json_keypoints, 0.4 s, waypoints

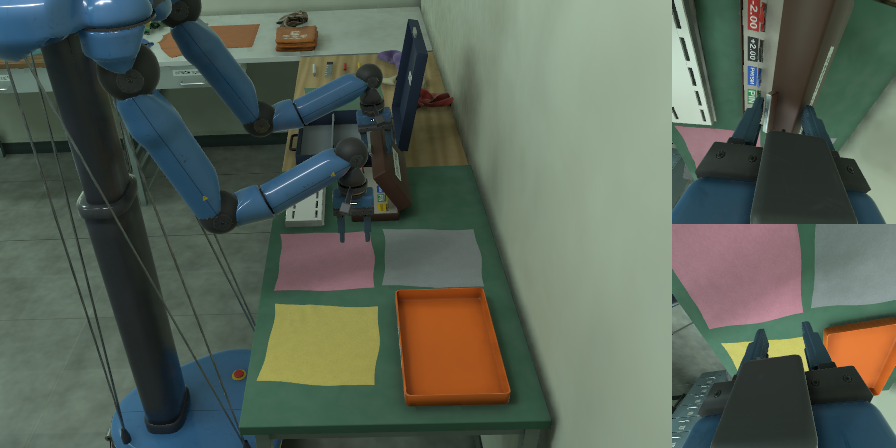R 489 -79 142, 0 1 -100, 100 1 0, 50. L 559 331 156, 9 0 -100, 100 0 9, 56. Base. Camera 505 -1400 1070, -4 83 -56, 100 1 -5
{"right": {"points": [488.2, -79.7, 261.7, 453.7, -79.3, 141.6, 523.4, -78.8, 141.8]}, "left": {"points": [548.2, 330.5, 275.4, 597.2, 330.6, 159.4, 521.4, 330.6, 152.4]}, "base": [0.0, 0.0, 0.000]}

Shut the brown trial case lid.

{"right": {"points": [488.2, -79.6, 261.7, 453.7, -79.3, 141.6, 523.5, -78.8, 141.8]}, "left": {"points": [510.0, 330.8, 258.4, 572.3, 330.9, 149.0, 497.9, 330.8, 133.1]}, "base": [0.0, 0.2, 0.000]}
